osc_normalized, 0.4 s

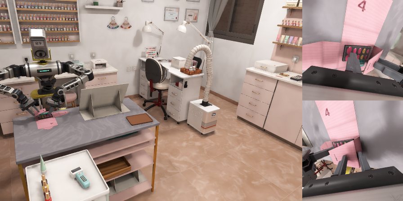R 395 -126 53, -2 48 -88, 4 -88 -48, 35. L 406 -24 32, 2 -46 -89, 4 -89 46, 0. Base. Camera 2180 -104 898, -78 47 -41, 49 87 6

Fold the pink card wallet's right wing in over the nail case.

[-0.004, 0.005, -0.028, -0.227, -0.014, -0.002, 0.46, 0.000, 0.000, 0.000, 0.000, 0.000, 0.000, 1.00, 0.000, 0.000, 0.000]
